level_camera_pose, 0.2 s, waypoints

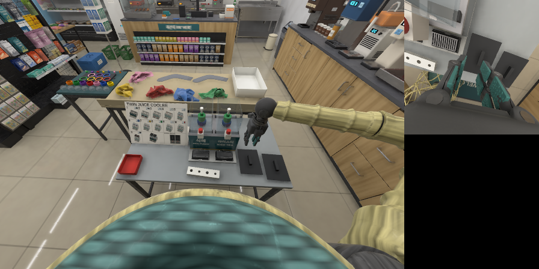R 268 601 453, -1 100 0, 100 1 -5, 33. Base. Head 1 50. Camera 815, 0 77 64, 100 0 0
R567650363499600500600501495033 B500500500 E500500

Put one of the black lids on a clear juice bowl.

R577673361500600500600500495033
